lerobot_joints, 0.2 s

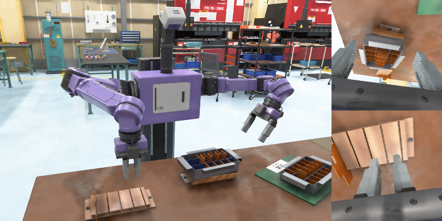R joints 123 47 53 84 -37 -98 62, 565 -309 110, 0 1 -100, 6 100 1, 24. L joints 98 66 92 103 -32 -92 -26, 497 210 147, 2 -54 -84, 100 2 1, 94. Torso joints 636. Base. Camera 1256 -463 560, -88 34 -32, 35 94 2
{"right_j1.pos": 123.4, "right_j2.pos": 47.4, "right_j3.pos": 53.1, "right_j4.pos": 84.3, "right_j5.pos": -36.6, "right_j6.pos": -98.2, "right_j7.pos": 61.7, "right_grip.pos": 25, "left_j1.pos": 97.6, "left_j2.pos": 66.4, "left_j3.pos": 92.2, "left_j4.pos": 103.2, "left_j5.pos": -31.8, "left_j6.pos": -92.2, "left_j7.pos": -25.6, "left_grip.pos": 100, "t1.pos": 635.8, "forward.pos": 0.0, "left.pos": 0.0, "turn_left.pos": 0.0}

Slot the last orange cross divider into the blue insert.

{"right_j1.pos": 122.3, "right_j2.pos": 49.7, "right_j3.pos": 52.6, "right_j4.pos": 78.8, "right_j5.pos": -37.3, "right_j6.pos": -99.5, "right_j7.pos": 56.3, "right_grip.pos": 25, "left_j1.pos": 97.6, "left_j2.pos": 66.4, "left_j3.pos": 92.2, "left_j4.pos": 103.2, "left_j5.pos": -31.7, "left_j6.pos": -92.2, "left_j7.pos": -25.6, "left_grip.pos": 100, "t1.pos": 635.4, "forward.pos": 0.0, "left.pos": 0.0, "turn_left.pos": 0.0}
